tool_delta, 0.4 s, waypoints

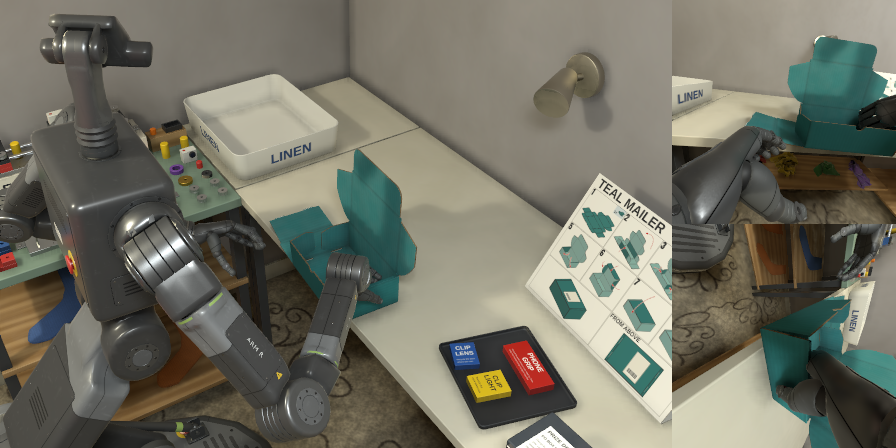R 72 1104 1195, 70 68 22, -56 33 76, 2, tips 19 56 121, 21 75 125, 4 70 124, -13 65 120, -27 72 109. L -238 1121 1366, 66 64 -39, -67 26 -70, 80, tips 15 1 124, 22 -95 126, 4 -94 126, -12 -95 121, -27 -93 108. Base. Camera 1894, -1 60 80, 100 2 0

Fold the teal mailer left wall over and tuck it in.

R499502502512500483498t505539467i500472492m501487495r500504501l501499500 L461495494498520480499t500500500i501500500m500500500r500500500l499497499 B500500500
